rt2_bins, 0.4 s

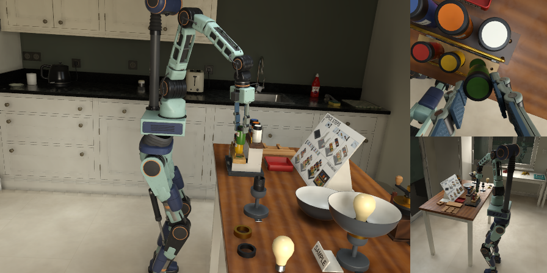R 351 -293 216, 7 5 -100, 58 -82 0, 38. Base. Camera 124 -1819 624, 4 96 -29, 100 -3 6

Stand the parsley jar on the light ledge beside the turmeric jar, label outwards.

0 127 131 113 129 128 130 200 128 128 128
